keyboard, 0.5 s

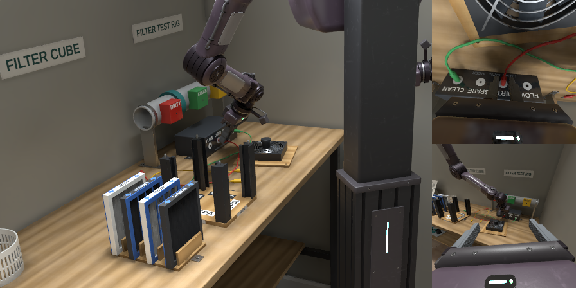R 475 380 1622, -98 7 16, 15 -17 97, 110. L -14 578 1720, -47 84 27, -48 1 -88, 21. Base. Camera 1425, -2 33 94, 100 8 0

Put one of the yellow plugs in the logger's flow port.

R> w1 L> d6 r9 s3 z11
